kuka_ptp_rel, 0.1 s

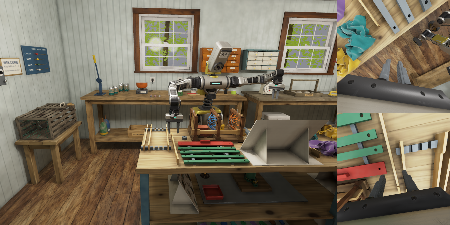R joints 91 51 -109 42 -76 79 -1, 527 -512 930, 0 0 -100, -16 -99 0, 46. L joints 122 84 -104 105 -82 107 -38, 360 431 1092, 0 0 -100, -87 -50 0, 19. Torso joints 437. Base. Camera 1643 -830 1403, -93 23 -28, 24 97 1

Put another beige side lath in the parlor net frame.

R: PTP_REL {A1 -0.26, A2 -0.30, A3 0.07, A4 -0.52, A5 0.14, A6 -0.04, A7 -0.12}
R: GRIP(22.2)
L: PTP_REL {A1 -0.02, A2 -0.03, A3 -0.02, A4 -0.06, A5 -0.01, A6 -0.03, A7 -0.04}
